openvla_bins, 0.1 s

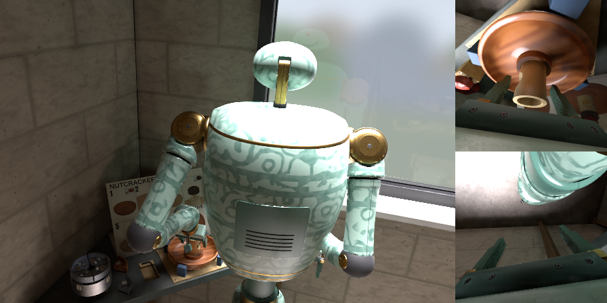R 277 452 1361, -6 92 38, -99 -10 8, 110. L -133 357 1430, 6 62 78, -97 -14 18, 80. Base. Camera 953, 5 -93 -38

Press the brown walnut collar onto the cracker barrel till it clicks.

128 128 128 128 128 128 255 128 121 125 128 128 128 185 128 128 128
